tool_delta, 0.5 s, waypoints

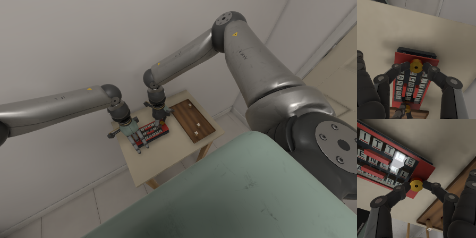R -93 638 407, 1 100 0, 43 0 91, 21, tips 0 -20 144, 23 98 134, 0 18 146, -23 99 132. L -236 638 320, 0 100 0, -62 0 78, 22, tips 0 20 145, 23 -98 133, 0 -19 146, -23 -98 132. Base. Head -31 56. Camera 1499, 0 83 56, 100 0 0

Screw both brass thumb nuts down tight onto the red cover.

R500500499500500572486t500510497i500488509m500483494r500488508 L499500499500500506485t500491497i500509507m500515495r500512508 B500499500
